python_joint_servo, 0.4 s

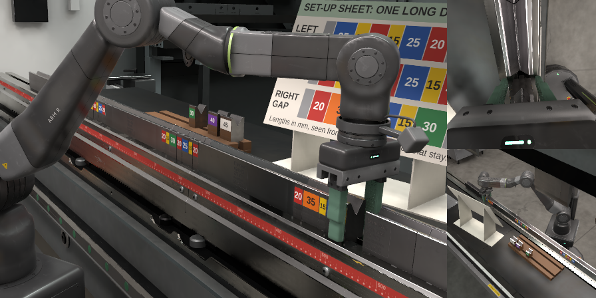R joints 78 51 39 0 90 37, 129 -663 42, 0 0 -100, -90 43 0, 55. Torso joints 349. Base. Camera -598 -863 339, 84 47 -25, 50 -87 3
arm.servo_j([1.369, 0.885, 0.681, 0.002, 1.576, 0.649])
arm.gripper.move(0.055)
torso.move(0.349)
base.move(0.000, 0.000, 0.000)

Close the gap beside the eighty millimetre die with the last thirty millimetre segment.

arm.servo_j([1.370, 0.876, 0.602, 0.002, 1.664, 0.649])
